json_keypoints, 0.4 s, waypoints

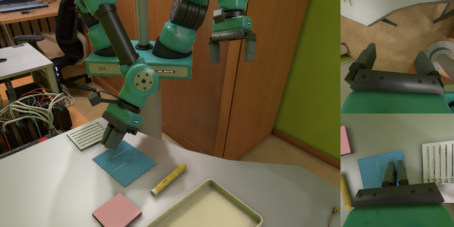R 691 27 41, 49 -42 -76, -64 -77 1, 8. L 517 345 224, 44 6 -90, -53 -79 -31, 94. Camera 1220 231 504, -83 -6 -56, -8 100 1
{"right": {"points": [631.9, 76.7, 132.8, 700.1, 37.4, 41.1, 682.1, 15.8, 41.3]}, "left": {"points": [464.6, 337.9, 332.1, 486.9, 299.9, 206.7, 547.0, 390.1, 242.0]}}

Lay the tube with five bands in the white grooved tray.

{"right": {"points": [647.4, 85.4, 120.3, 716.8, 48.2, 28.5, 698.4, 25.7, 28.4]}, "left": {"points": [464.6, 337.8, 332.1, 486.9, 299.7, 206.8, 547.1, 390.0, 242.0]}}
